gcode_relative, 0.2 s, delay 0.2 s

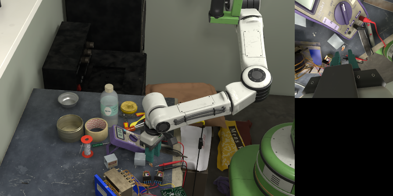R 619 423 810, 0 -1 -100, -53 -85 1, 27. Camera 600 1589 1996, 3 -78 -62, -100 -7 4

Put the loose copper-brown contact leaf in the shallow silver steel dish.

G91 G1 X0.2 Y0.3 Z-10.9
